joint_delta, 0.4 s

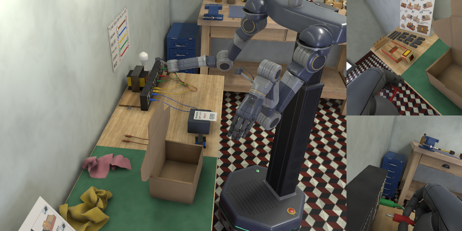R joints 60 34 -39 47 -41 -74 122, 361 -690 34, 9 -48 -88, -64 -70 32, 1, tips 18 34 106, 19 57 107, 6 45 63, -10 43 56, -22 41 51. L joints -1 34 20 123 -15 -116 13, 448 301 306, 13 -17 -98, -78 -63 0, 96, tips 15 12 123, 21 -106 124, 4 -106 125, -13 -107 122, -28 -104 102. Torso joints 667. Base. Camera 1038 1193 1089, -29 -77 -57, -93 36 -1

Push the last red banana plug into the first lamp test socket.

R490510501472503512512499t500507497i501493497m500500500r500500500l500500500
